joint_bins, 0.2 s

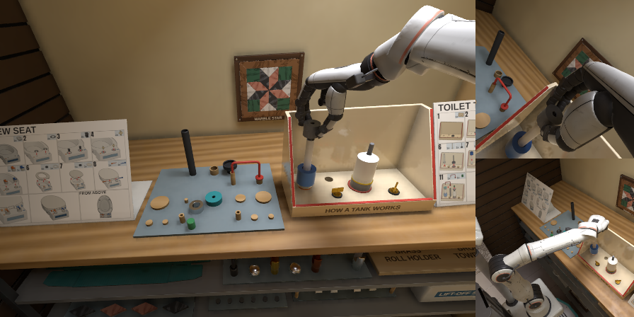R joints 15 -15 108 25 61 -75, 568 16 248, 22 12 -97, 86 45 25, 36, tips 22 38 177, 34 95 178, 9 95 177, -15 61 80, -31 59 72. Torso joints 357. Base. Camera -14 215 531, 84 1 -54, -2 -100 -5

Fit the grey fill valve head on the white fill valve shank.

128 128 128 128 127 128 41 128 128 128 128 128 128 128 128 128 128 128 128 128 128 128 128 128 128 128
